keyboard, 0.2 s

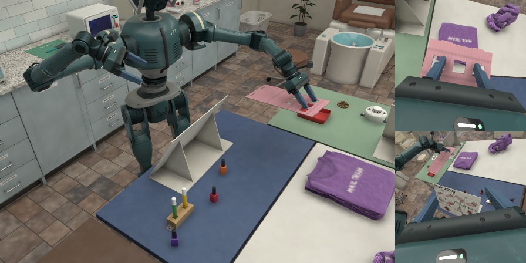R -208 521 1083, 85 53 3, -2 8 -100, 110. L 448 726 1194, 52 70 -49, -68 -1 -74, 65. Base. Camera 1841, -1 59 81, 100 2 0

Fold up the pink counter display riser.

L> a2 r48 s1 k1 e1 l1 x10
